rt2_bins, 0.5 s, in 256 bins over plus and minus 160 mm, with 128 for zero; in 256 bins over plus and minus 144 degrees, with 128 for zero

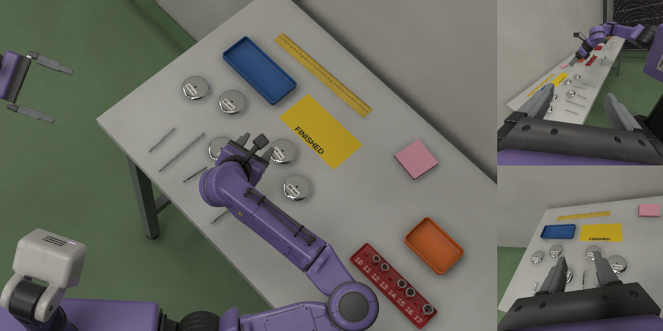R 511 -338 1042, 71 -32 -62, -47 -88 -10, 50. L 551 73 1160, -20 -93 -29, -89 30 -35, 94. Camera -253 -291 2643, 41 -2 -91, 4 -100 4

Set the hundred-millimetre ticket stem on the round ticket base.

0 127 156 67 129 136 120 130 128 128 128 128 128 128 0
